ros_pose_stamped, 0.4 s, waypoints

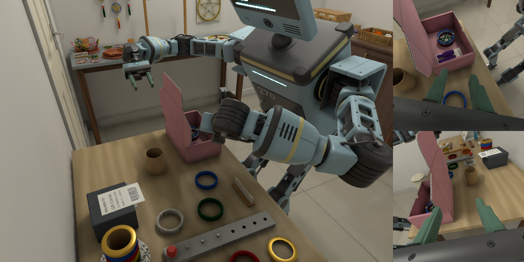R 552 -322 187, 13 92 -38, 99 -14 -1, 58. L 504 108 183, -30 -67 -68, -77 59 -24, 36. Base. Camera 901 623 626, -45 -70 -56, -84 54 0
right_pose: {position: {x: 0.5520, y: -0.3217, z: 0.1867}, orientation: {x: -0.627, y: -0.542, z: -0.420, w: 0.369}}
right_gripper: {position: 0.0582}
left_pose: {position: {x: 0.5035, y: 0.1079, z: 0.1828}, orientation: {x: 0.363, y: -0.842, z: 0.268, w: 0.297}}
left_gripper: {position: 0.0365}
base: {forward: 0.0000, left: 0.0000, turn_left: 0.000}

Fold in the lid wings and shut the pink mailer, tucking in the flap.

right_pose: {position: {x: 0.5521, y: -0.3218, z: 0.1866}, orientation: {x: -0.627, y: -0.545, z: -0.418, w: 0.367}}
left_pose: {position: {x: 0.5281, y: 0.1082, z: 0.2038}, orientation: {x: 0.446, y: -0.755, z: 0.317, w: 0.361}}
base: {forward: 0.0000, left: -0.0001, turn_left: 0.000}
